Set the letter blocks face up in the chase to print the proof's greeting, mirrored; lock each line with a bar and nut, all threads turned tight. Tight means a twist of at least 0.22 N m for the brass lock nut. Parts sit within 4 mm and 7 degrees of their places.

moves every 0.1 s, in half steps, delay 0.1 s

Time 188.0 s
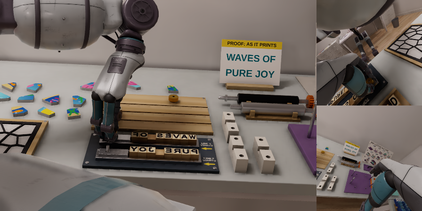C527 R593549418500600500538500593119t521486652i530630654m506630655e608548295 L476617456501600500528500596015t521461653i533426654m509425654e387554437

Le521480500
hold
hold
L500500500
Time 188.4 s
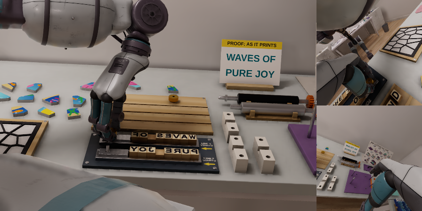C527 R593549418500600500538500593119t521486652i530630654m506630655e608548295 L476617456500600500539500592015t521461653i534426654m509425654e391549437

hold
hold
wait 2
L500500500
hold
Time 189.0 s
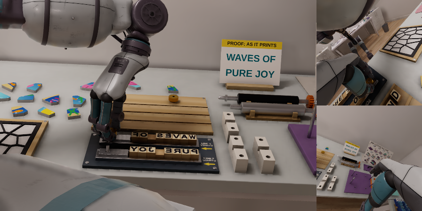C527 R593549418500600500538500593119t521486652i530630654m506630655e608548295 L476617456500600500539501592015t521461653i534425654m509424654e391549437

hold
hold
L503500497500496500500t500490498i500504499m500504499
L503500495500490500500t500498500i500501500m500501500
L503500495500476500500t500501500i500499500m500499500
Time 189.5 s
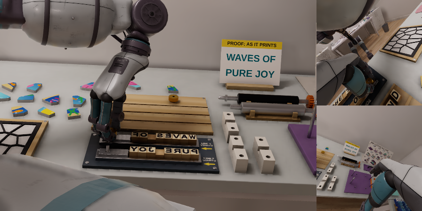C527 R593549418500600500538500593119t521486652i530630654m506630655e608548295 L476617456500600499538501592016t520461653i534425654m509424654e391549437

L502500496500458500500
L503500497500434500500t500500499i499499500m500498500e448502497
L500500500502416499500i499499500
L498498501500406497500t500502500i500496500m500496500e408500492
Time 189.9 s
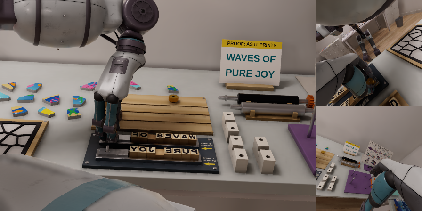C527 R594549418500600500538500593119t521486652i530630654m506630655e608548295 L476617455499600500511500599021t520464653i534423654m509423654e386550437

L497500500500404497500t501504500i500493500m500495500
L497498500500402497500t502504500e399494484
L497500500500402497500t501502500i500497500m500497500
L498498501499402496500t501500500e401478474
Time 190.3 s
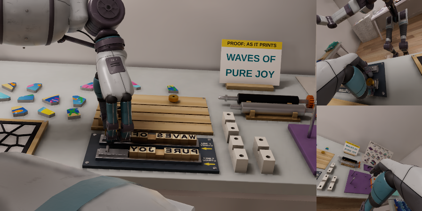C527 R593549418500600500538500593119t521486652i530630654m506630655e608548295 L476618455498600501447499585031t520468653i534417654m509416654e368550435

L500500506499404496500
L499500508502408496500m499507498e427464473
L500502503500508500500m497511497e508504503
L502502509m495513497e530512511
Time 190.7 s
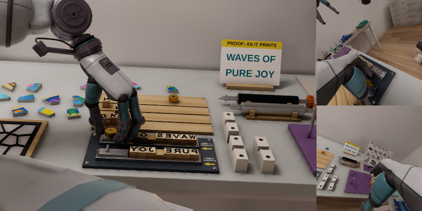C527 R593549417500600500538500593119t521486652i530630654m506630655e608548295 L476617453498600498407499536036t521468653i534416654m514407656e351544430

Lm496514496e526512509
Lm499503499
hold
R498494494 Lt500501500i500499500m500496501
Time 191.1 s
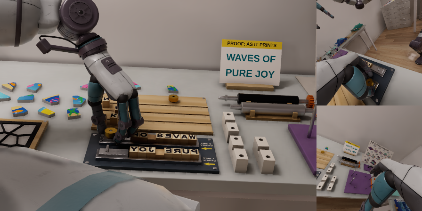C527 R594550419500600499538501593119t521486652i530630654m506630655e608547295 L476618455498600498415499552029t522468653i534416654m508421653e355546431

L500494500502500499500m500496501
L501488502505500496500
L500482500m501498501
L499480498
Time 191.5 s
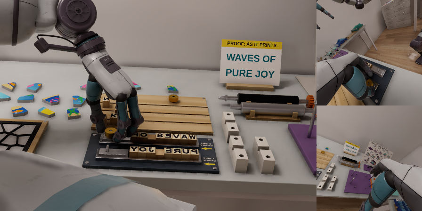C527 R594549418500600500538500593119t521486652i530630654m506630655e608547295 L476616454499600500415499552033t521469653i534416654m508416654e354546431

L499486498
L500494500
hold
hold
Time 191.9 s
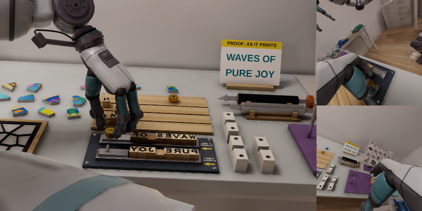C527 R593549418500600500538500593119t521486652i530630654m506630655e608547295 L476613454500600501415499552033t521469653i534416654m509415654e353545430

hold
L500498506499500498500
L498500510
L499508508
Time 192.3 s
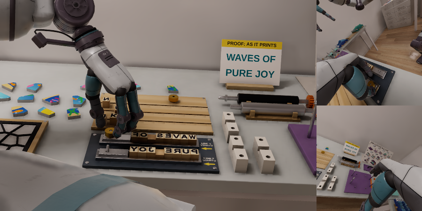C527 R593549418500600500538500593119t521486652i530630654m506630655e608547295 L476613454500600501415500552033t521469653i534416654m509415654e353545431

L500516503
L500518500
L500516500
L500510500
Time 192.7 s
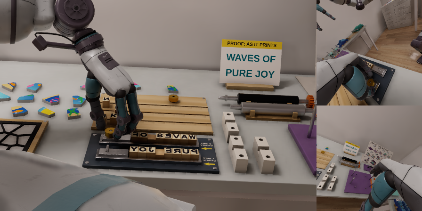C527 R593549418500600500538500593119t521486652i530630654m506630655e608547295 L476616455500600500415500552033t521469653i534416654m509415654e353547431

hold
L500502500
hold
hold
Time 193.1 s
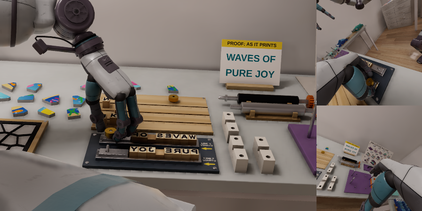C527 R593549418500600500538500593119t521486652i530630654m506630655e608547295 L476617455500600500415500552033t521469653i534416654m509415654e353548431

hold
L500498500498496501500t500499500m500501500
L501498502498494501500t500495499i500502499m500502499
L501498502500502500500t500499500i500501500m500501500e504496502
L500500500500512500500t500497500i500501500m500502500e511498504
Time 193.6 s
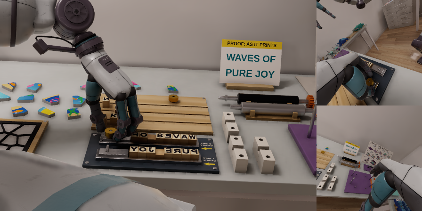C527 R593549418500600500538500593119t521486652i530630654m506630655e608547295 L476617456500600500414500550031t522468653i534416654m509416654e353547431

L502500499500520500500t500495499i500502500m499503499
L502500499500520500500t500501500i500500501m500501500
L500502500500508500500i500503501m500503501
L500500500500494500500i500504500m500503501
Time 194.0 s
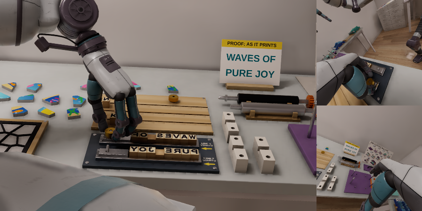C527 R593549418500600500538500593119t521486652i530630654m506630655e608547295 L476617456500600500419500558026t522465652i534418654m509419654e356548432

Li500507500m500505500
Li500506500m500506500
Li500506500m500505500
Li500507500m500500499
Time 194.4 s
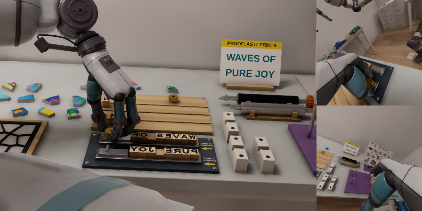C527 R593549418500600500538500593119t521486652i530630654m506630655e608547295 L476617455500600500418500558023t521467653i534424655m509424655e355548431

Lt500499500i500502499m500502499
Lt501490498i499505497m500506497
Lt502480495i498510496m499511496
Lt503473492i497514495m499514494
